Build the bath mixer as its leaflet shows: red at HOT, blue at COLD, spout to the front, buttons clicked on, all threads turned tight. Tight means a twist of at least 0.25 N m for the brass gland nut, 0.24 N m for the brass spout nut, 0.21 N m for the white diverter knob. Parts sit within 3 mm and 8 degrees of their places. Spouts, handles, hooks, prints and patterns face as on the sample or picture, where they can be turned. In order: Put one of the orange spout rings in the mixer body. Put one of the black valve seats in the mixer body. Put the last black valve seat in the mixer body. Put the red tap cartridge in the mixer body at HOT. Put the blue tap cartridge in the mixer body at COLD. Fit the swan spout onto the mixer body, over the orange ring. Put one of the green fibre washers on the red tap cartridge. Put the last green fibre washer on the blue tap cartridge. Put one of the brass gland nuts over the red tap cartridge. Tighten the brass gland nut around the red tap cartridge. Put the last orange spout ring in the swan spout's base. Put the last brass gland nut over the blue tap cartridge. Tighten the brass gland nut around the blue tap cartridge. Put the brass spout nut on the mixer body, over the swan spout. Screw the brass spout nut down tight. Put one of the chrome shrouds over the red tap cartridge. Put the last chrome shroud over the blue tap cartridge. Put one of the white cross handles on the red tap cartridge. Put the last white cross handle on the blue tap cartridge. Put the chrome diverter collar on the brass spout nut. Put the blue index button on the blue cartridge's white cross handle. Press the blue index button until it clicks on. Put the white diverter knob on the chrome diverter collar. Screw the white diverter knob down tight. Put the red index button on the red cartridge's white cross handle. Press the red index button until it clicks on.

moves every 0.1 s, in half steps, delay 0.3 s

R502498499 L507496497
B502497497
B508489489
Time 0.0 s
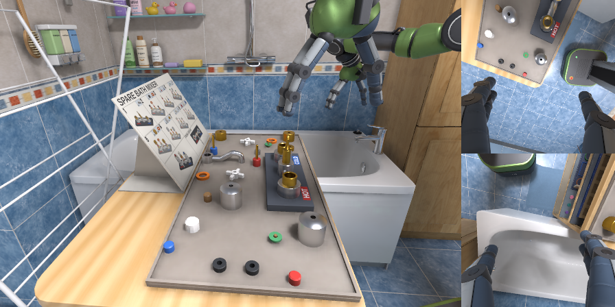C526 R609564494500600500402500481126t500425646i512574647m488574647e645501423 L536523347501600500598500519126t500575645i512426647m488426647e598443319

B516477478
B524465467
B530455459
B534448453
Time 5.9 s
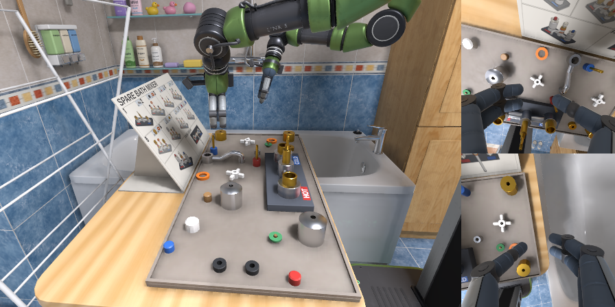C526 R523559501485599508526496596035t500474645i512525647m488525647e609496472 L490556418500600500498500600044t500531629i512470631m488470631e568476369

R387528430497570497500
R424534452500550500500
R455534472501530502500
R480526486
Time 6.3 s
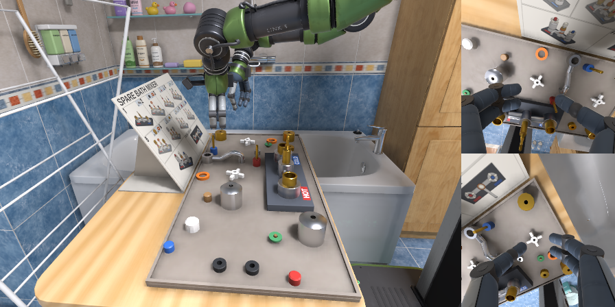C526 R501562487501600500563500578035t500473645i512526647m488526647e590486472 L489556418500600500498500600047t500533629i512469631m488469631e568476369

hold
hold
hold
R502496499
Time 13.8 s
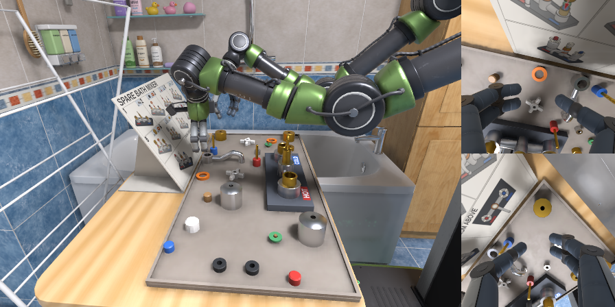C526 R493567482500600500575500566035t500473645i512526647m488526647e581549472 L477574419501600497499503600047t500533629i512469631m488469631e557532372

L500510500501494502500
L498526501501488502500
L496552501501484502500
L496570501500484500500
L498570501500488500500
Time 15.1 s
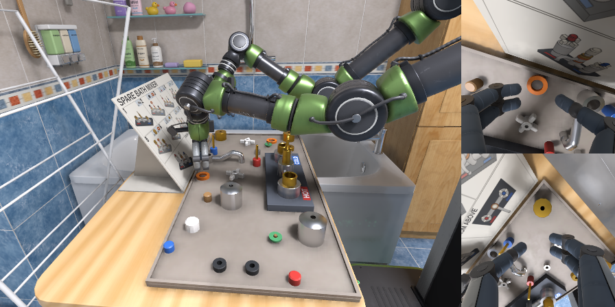C526 R493567482500600500575500566035t500473645i512526647m488526647e581549472 L476588420500600497489503599047t500533629i512469631m488469631e558534372

L504538499
L504540499
L503534497
L503526497
hold
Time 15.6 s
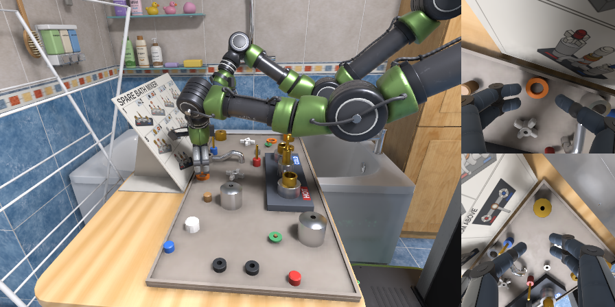C526 R493567482500600500575500566035t500473645i512526647m488526647e581549472 L476592420500600497489503599047t500533629i512469631m488469631e558534372

hold
L502500499
hold
hold
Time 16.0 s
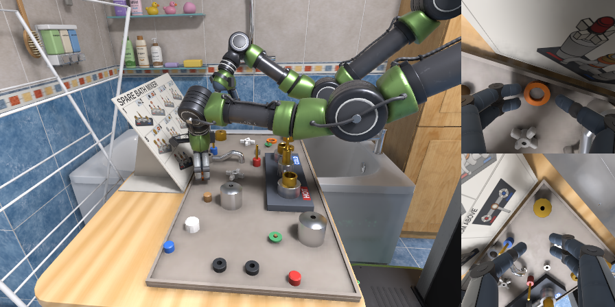C526 R493567482500600500575500566035t500473645i512526647m488526647e581549472 L476596420500600497489503599047t500533629i512469631m488469631e558535372

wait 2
L503502497
L503508497
L503512497
L504514499
L504514499
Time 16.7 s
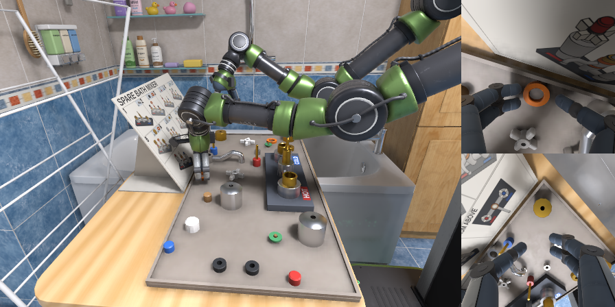C526 R493567482500600500575500566035t500473645i512526647m488526647e581549472 L476596420500600497489503599047t500533629i512469631m488469631e558534372

L503498497
L503496497
hold
Lt500501501
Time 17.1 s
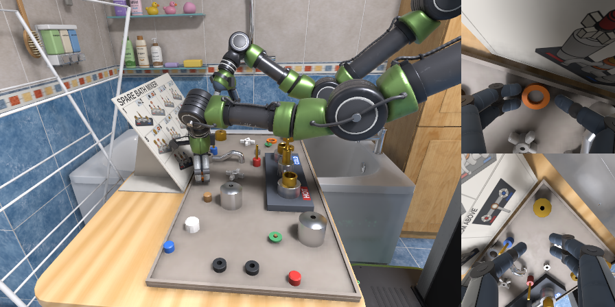C526 R493567482500600500575500566035t500473645i512526647m488526647e581549472 L476597420500600498489502599046t500532629i512469631m488469631e558534372

hold
hold
L504500499t500495500i500505500m500505500
L504504499
Lt500495500i500505500m500505500
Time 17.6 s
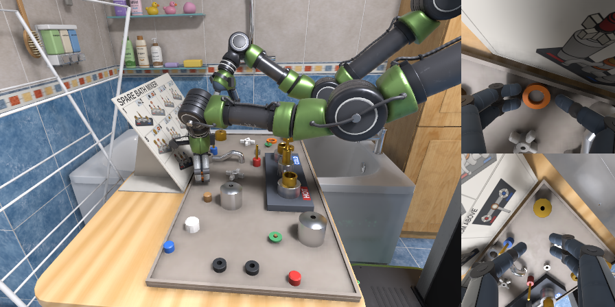C526 R493567482500600500575500566035t500473645i512526647m488526647e581549472 L476597420500600497489503599047t500533630i512469631m488469631e558534372

Lt500495500i500505500m500505500
Lt500495500i500505500m500505500
Lt500495500i500505500m500505500
Lt500498500i500505500m500505500
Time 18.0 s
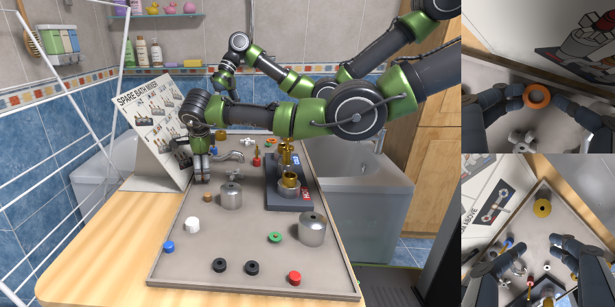C526 R493567482500600500575500566035t500473645i512526647m488526647e581549472 L476597420500600497489503599037t500528630i512474631m488474631e558534372

Lt500498499i500501499m500501499
Lt500497499i500501499m500501499
hold
Lt500496499
hold
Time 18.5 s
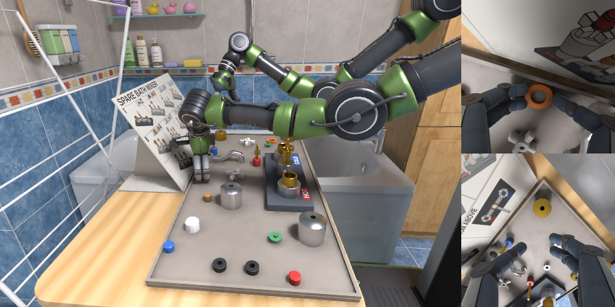C526 R493567482500600500575500566035t500473645i512526647m488526647e581549472 L476597420500600497489503599032t500527629i512477631m488477631e558534372

L504498494
L507478495
L513450495
L532416494
L558392490500498500500
L590386485500496500500
L617388481502496499500
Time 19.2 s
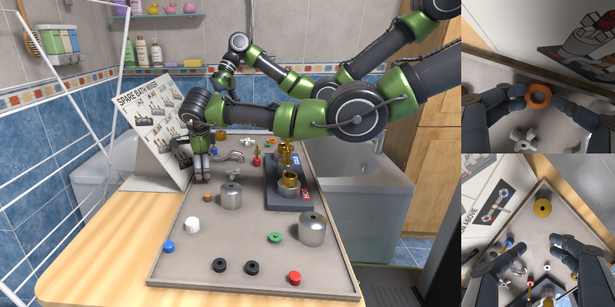C526 R493567482500600500575500566035t500473645i512526647m488526647e581549472 L476594420500600497489503599032t500526629i512477631m488477631e560536372

L638398479502494499500
L650408477502494499500
L656418477502494499500
L660424475502494499500
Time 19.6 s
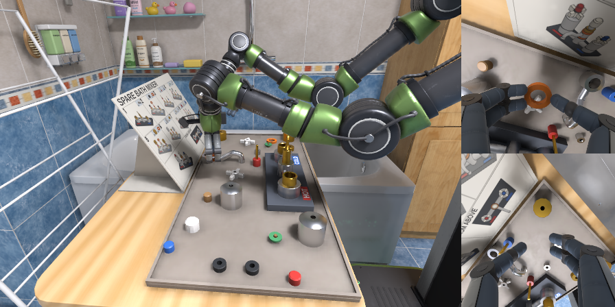C526 R493567482500600500575500566035t500473645i512526647m488526647e581549472 L489577418499600498487502599032t500526629i512477631m488477631e569548370

L664432476505494502500
L662440474507494506500
L647458476507494506500
L623476481
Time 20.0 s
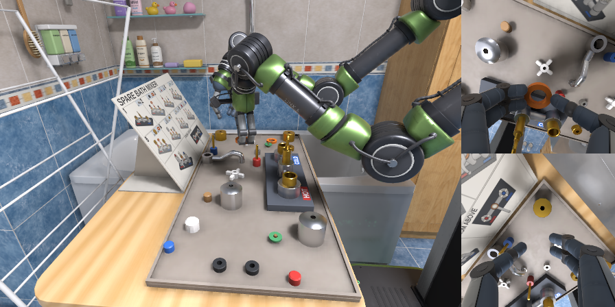C526 R493567482500600500575500566035t500473645i512526647m488526647e581549472 L512565415499600499484501599032t500526629i512477631m488477631e582558367

L583494487500498496500
L545502494496498491500
L518504497494498490500
hold
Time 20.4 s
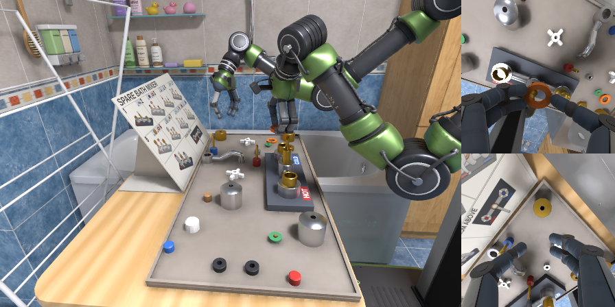C526 R493567482500600500575500566035t500473645i512526647m488526647e581549472 L533558412495600502481497598032t500526629i512477631m488477631e593565364

hold
hold
hold
hold
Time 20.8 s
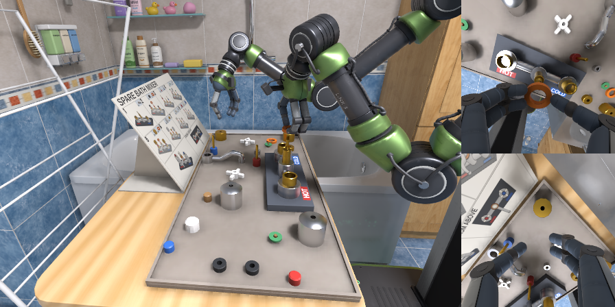C526 R493567482500600500575500566035t500473645i512526647m488526647e581549472 L536559411499600500480500598032t500526629i512477631m488477631e593565365

hold
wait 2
L502500499
hold
L500502500
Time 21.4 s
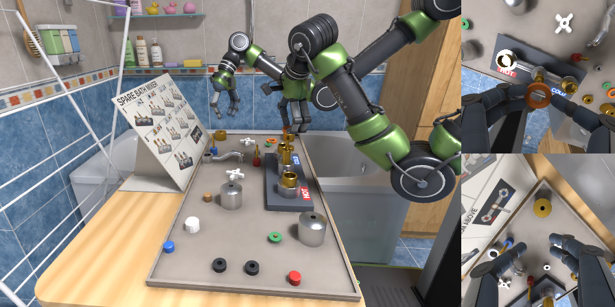C526 R493567482500600500575500566035t500473645i512526647m488526647e581549472 L536559411500600500480500598032t500526629i512477631m488477631e593565365

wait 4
L499504498
L497514499499500498500
L497526499497500497500
L498538501i500503499m500503499
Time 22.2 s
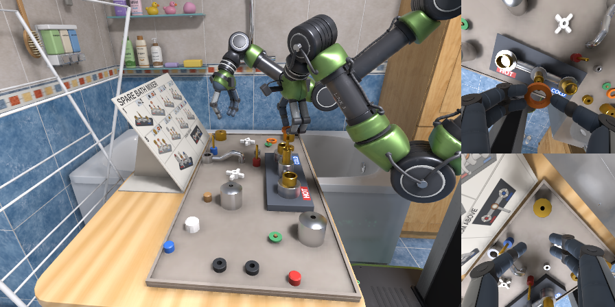C526 R493567482500600500575500566035t500473645i512526647m488526647e581549472 L536560411500600500480500598032t500526629i512477631m488477631e593565365

L500544500
L500546500
L502542499
L501538497
